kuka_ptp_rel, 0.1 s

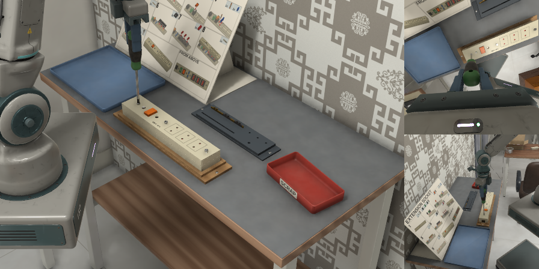R joints -44 13 20 118 -6 51 42, 252 354 223, -1 -2 -100, 42 -91 1, 31. Torso joints 580. Base. Camera 434 -976 951, -1 80 -60, 100 1 -1

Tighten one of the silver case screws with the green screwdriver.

PTP_REL {A1 2.03, A2 0.18, A3 2.49, A4 -0.82, A5 -0.88, A6 1.79, A7 -14.44}
GRIP(21.7)
